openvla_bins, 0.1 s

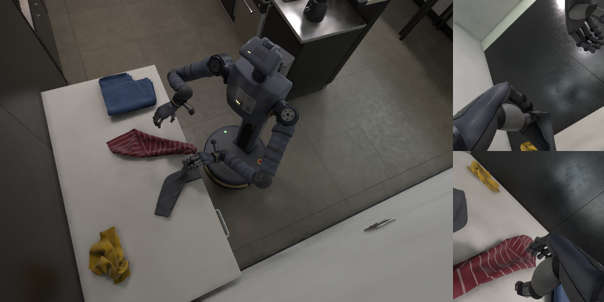R -332 -151 1454, -27 46 85, -79 39 -46, 61, tips 15 9 124, 21 85 126, 4 85 125, -13 86 122, -28 88 109. L -207 63 1440, -91 42 -1, 15 32 93, 0, tips 17 -41 125, 22 -53 126, 8 -49 125, -13 -47 121, -27 -49 109. Base. Camera 2252, 11 -41 -90

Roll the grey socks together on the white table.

128 128 128 128 128 128 161 128 128 128 128 128 128 128 128 128 128 128 128 128 128 128 131 129 136 128 127 130 0 128 128 128 128 128 128 128 128 128 128 128 128 128 128 128 128 128 128
